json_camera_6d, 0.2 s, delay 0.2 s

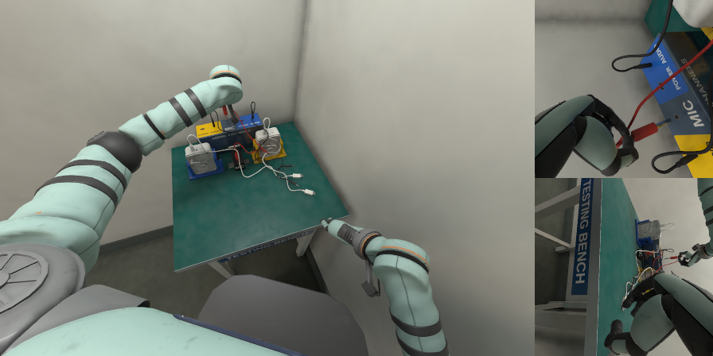R 192 139 532, 26 13 96, -82 -49 29, 12, tips 15 22 91, 15 57 92, 5 36 62. L -153 -258 667, -63 13 77, -54 64 -55, 0, tips 15 -31 92, 16 -44 92, 5 -38 53. Base. Head 14 49. Camera 1380, -2 -58 -82
{"right": {"position": [0.192, 0.139, 0.532], "rotation": [-0.510, 0.860, 0.023, -0.820, -0.494, 0.288], "gripper": 0.012, "thumb": [0.015, 0.022, 0.091], "index": [0.015, 0.057, 0.092], "middle": [0.005, 0.036, 0.062]}, "left": {"position": [-0.153, -0.258, 0.667], "rotation": [0.563, 0.755, 0.336, -0.535, 0.643, -0.547], "gripper": 0.000, "thumb": [0.015, -0.031, 0.092], "index": [0.016, -0.044, 0.092], "middle": [0.005, -0.038, 0.053]}, "base": [0.000, 0.000, 0.000], "head": [0.239, 0.850]}

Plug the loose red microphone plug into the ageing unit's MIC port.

{"right": {"position": [0.192, 0.139, 0.532], "rotation": [-0.510, 0.860, 0.023, -0.821, -0.494, 0.287], "gripper": 0.012, "thumb": [0.015, 0.022, 0.091], "index": [0.015, 0.056, 0.092], "middle": [0.005, 0.037, 0.063]}, "left": {"position": [-0.153, -0.255, 0.674], "rotation": [0.563, 0.754, 0.338, -0.538, 0.645, -0.544], "gripper": 0.000, "thumb": [0.016, -0.042, 0.085], "index": [0.018, -0.035, 0.086], "middle": [0.005, -0.039, 0.052]}, "base": [0.000, 0.000, -0.001], "head": [0.238, 0.850]}
